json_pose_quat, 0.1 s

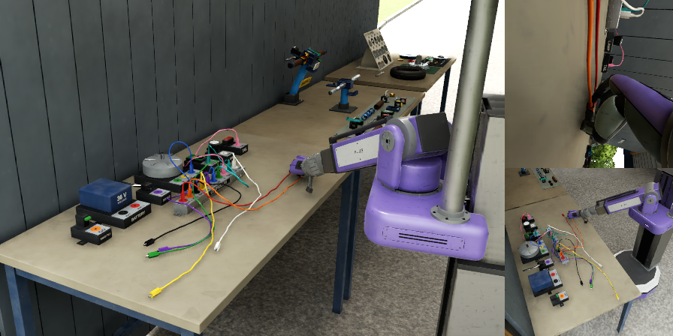R 446 -541 2, -15 -80 -58, 97 -24 7, 0, tips 16 35 103, 18 62 104, 7 33 80, -8 30 73, -16 30 64. Base. Camera 62 1402 805, 27 -89 -37, -95 -30 1
{"arm": {"position": [0.446, -0.541, 0.002], "rotation": [0.307, 0.709, 0.537, -0.338], "gripper": 0.000, "thumb": [0.016, 0.035, 0.103], "index": [0.018, 0.062, 0.104], "middle": [0.007, 0.033, 0.080], "ring": [-0.008, 0.030, 0.073], "little": [-0.016, 0.030, 0.064]}, "base": [0.000, 0.000, 0.000]}

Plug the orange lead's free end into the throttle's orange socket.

{"arm": {"rotation": [0.307, 0.709, 0.537, -0.339], "thumb": [0.018, 0.041, 0.101], "index": [0.019, 0.055, 0.101], "middle": [0.007, 0.033, 0.076], "ring": [-0.008, 0.029, 0.069], "little": [-0.016, 0.030, 0.061]}}
